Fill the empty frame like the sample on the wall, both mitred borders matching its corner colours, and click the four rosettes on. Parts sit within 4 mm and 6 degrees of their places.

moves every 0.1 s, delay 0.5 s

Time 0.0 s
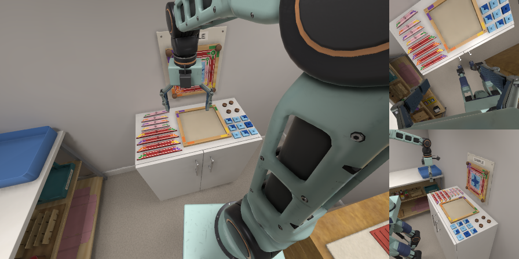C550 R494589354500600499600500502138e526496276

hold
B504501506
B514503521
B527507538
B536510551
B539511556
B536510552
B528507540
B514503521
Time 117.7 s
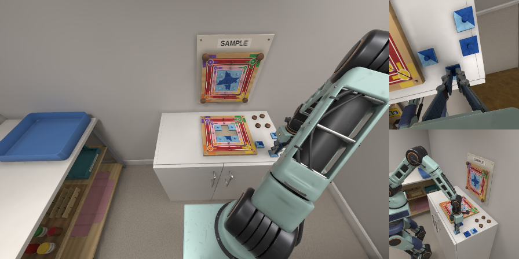C550 R611665352499600498600501502012e578525312

R473481513500513500500
R461487519500522500500
R453491522500528500500
R449494524500531500500
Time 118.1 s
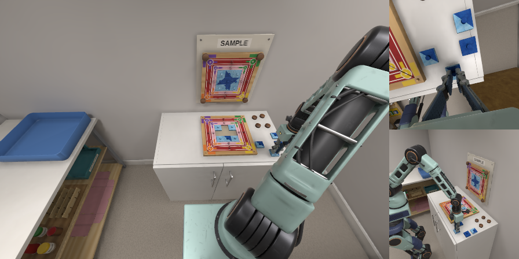C550 R611661352499600498600501502012e577524311

R449496524500532500500
R450498524500532500500
R449500524500532501500
R449501524500531501500
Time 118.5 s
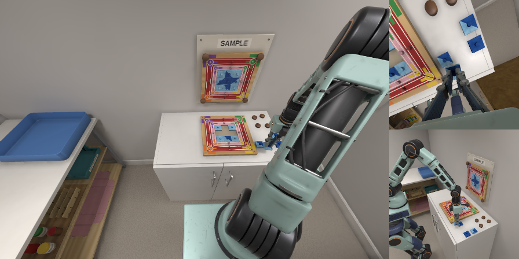C550 R597654358499600499597501477012e568518311

R449502525500532500500
R449503524500532499500
R450505523500531500500
R457507521501528500500
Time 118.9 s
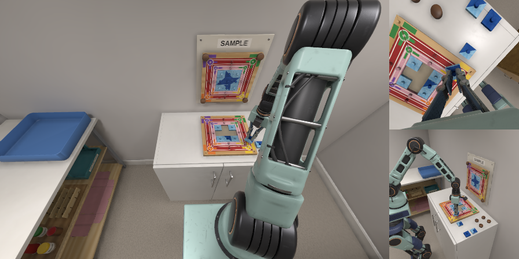C550 R578652368499600499579500439012e551516317

R467509516500524500500
R477508511500517500500
R487506506501509500500
R495503502501504500500
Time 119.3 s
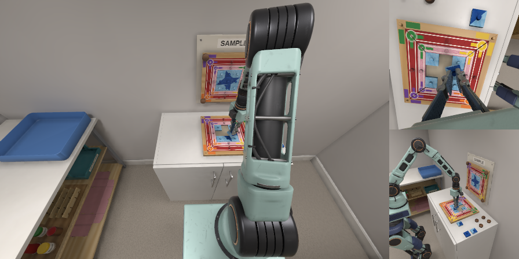C550 R555653379499600499541499409012e535519323

hold
hold
hold
hold
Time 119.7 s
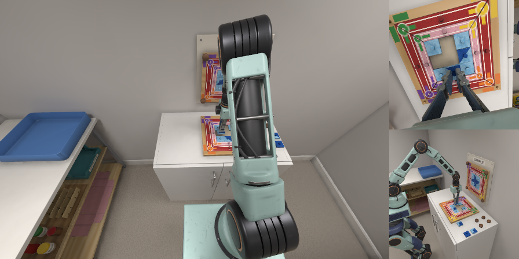C550 R539657386500600499505499400012e523524327

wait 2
R500504500500501500500
R500507499
R500507499
R500505499
R500504500
